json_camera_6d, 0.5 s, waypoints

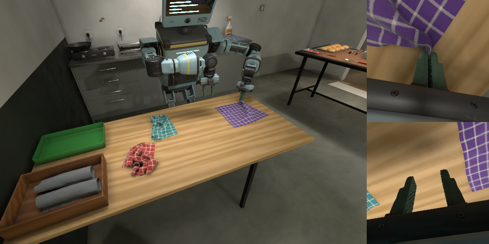R 158 -177 1112, 5 81 59, 98 -14 12, 40. L 437 -173 1321, -10 86 50, -63 -44 63, 3. Base. Camera 681, -4 -81 -59
{"right": {"position": [0.158, -0.177, 1.112], "rotation": [-0.182, -0.571, 0.800, 0.982, -0.145, 0.120], "gripper": 0.040}, "left": {"position": [0.437, -0.173, 1.321], "rotation": [-0.767, 0.249, -0.592, -0.634, -0.442, 0.635], "gripper": 0.003}, "base": [0.000, 0.000, 0.000]}

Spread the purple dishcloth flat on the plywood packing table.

{"right": {"position": [0.158, -0.177, 1.112], "rotation": [-0.182, -0.571, 0.800, 0.982, -0.145, 0.120], "gripper": 0.040}, "left": {"position": [0.437, -0.173, 1.321], "rotation": [-0.766, 0.250, -0.593, -0.635, -0.443, 0.633], "gripper": 0.030}, "base": [0.000, 0.000, 0.000]}
